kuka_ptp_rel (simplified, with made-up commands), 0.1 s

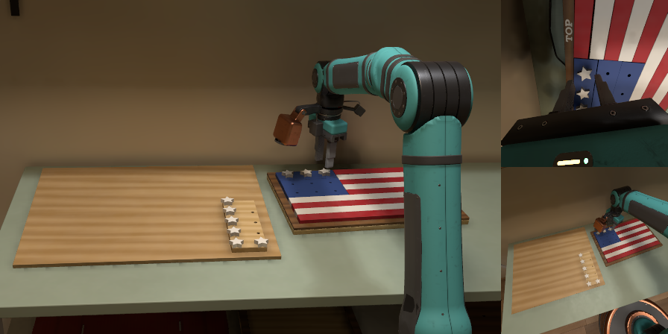R joints -21 16 93 0 70 -107, 759 265 71, 0 0 -100, -78 -62 0, 38. Camera -910 201 823, 89 14 -43, 17 -98 5

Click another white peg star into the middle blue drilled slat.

; hold
